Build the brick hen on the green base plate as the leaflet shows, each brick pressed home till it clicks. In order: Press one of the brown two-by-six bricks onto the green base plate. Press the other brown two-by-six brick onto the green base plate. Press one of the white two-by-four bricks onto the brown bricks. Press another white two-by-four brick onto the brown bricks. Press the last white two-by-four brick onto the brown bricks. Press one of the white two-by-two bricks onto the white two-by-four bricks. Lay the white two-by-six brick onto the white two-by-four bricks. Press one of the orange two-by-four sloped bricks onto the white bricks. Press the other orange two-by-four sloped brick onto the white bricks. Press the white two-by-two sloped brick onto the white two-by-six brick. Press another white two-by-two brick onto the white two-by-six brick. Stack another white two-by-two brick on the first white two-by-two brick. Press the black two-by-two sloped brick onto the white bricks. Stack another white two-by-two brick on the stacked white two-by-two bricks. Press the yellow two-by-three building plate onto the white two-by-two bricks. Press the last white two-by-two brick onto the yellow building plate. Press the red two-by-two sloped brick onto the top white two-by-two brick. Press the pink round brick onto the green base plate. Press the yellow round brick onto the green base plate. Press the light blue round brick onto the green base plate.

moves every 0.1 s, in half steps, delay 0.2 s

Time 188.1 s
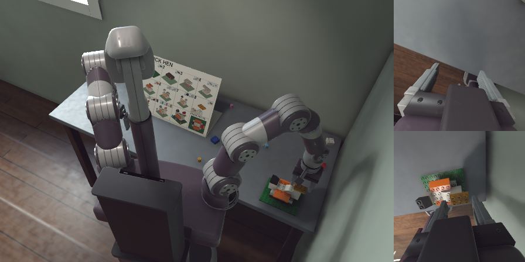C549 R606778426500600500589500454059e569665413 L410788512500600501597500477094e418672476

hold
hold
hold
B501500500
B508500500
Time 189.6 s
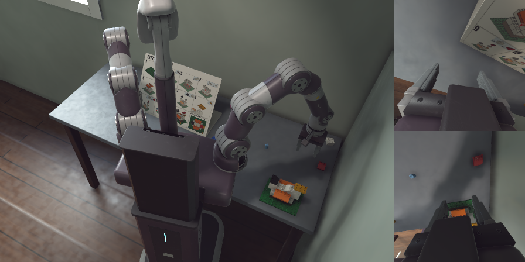C549 R618773466500600500589500454059e576661449 L421788551500600501597500477094e429672512

hold
hold
hold
hold
hold
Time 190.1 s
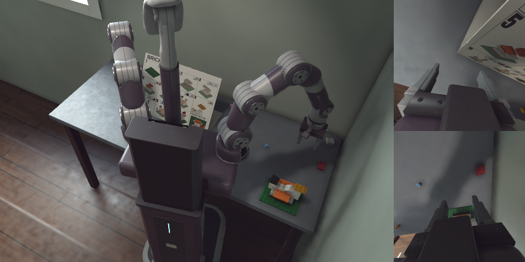C549 R620772473500600500589500454059e579660458 L423788558500600501597500477094e432671521

hold
hold
hold
R518506512500516500494
R537516528500530500500
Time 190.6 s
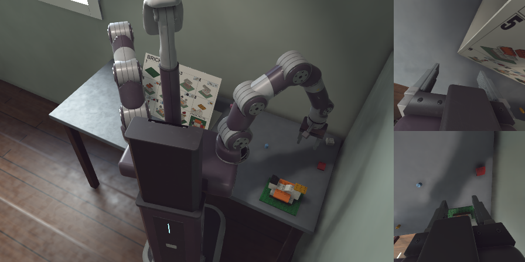C549 R620772473500600500589500454059e579661459 L423788558500600501597500477094e432672522

R549522539500538500500
R549522539500538500500
R548520537500540498500
R548520535502540498500
R548522535502540498500
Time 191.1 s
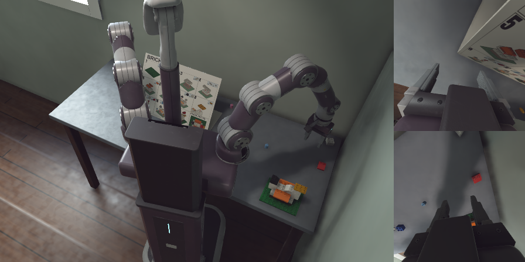C549 R630777481499600499573500431053e586667463 L423788558500600501597500477094e432672522

R548524537500540498500
R548524537500540498500
R548524537503538496500
R546526534504536491500
R546524534505536485500
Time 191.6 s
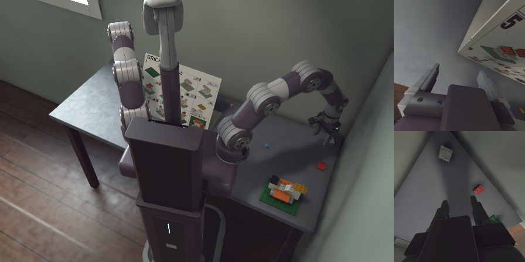C549 R643783491499600500543500410053e595678470 L423788558500600501597500477094e432672522

R546524532506536483500
R546524532504536480500
R544526532504536480500
R543526529502534482500
R538532524501528484500
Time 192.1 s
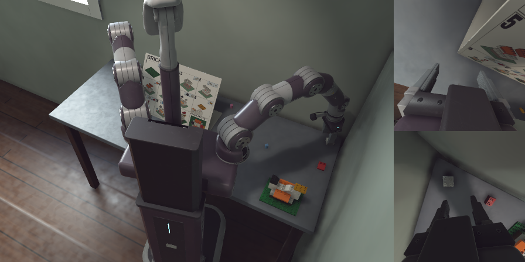C549 R655791500512599501512499401053e600688475 L423788558500600501597500477094e432672522

R530534521501522488500
R518524512502512492500
hold
hold
R498496498500500498500
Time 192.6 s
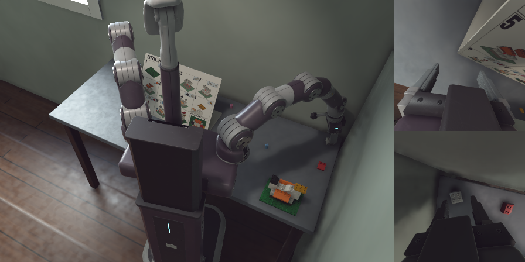C549 R662798505521598498493500400053e603698480 L423788558500600501597500477094e432672522

hold
R498498500
R498500502
R500514508
R503530513
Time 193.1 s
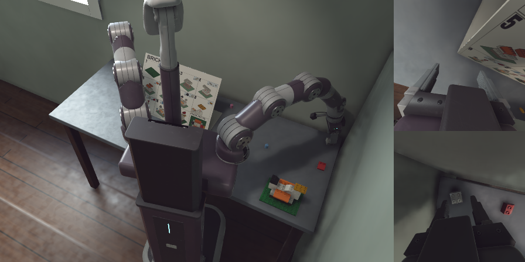C549 R662798505522598498493500400053e603698480 L423788558500600501597500477094e432672522

R502538511
R501532504
R498522500
R498514498
R498510498
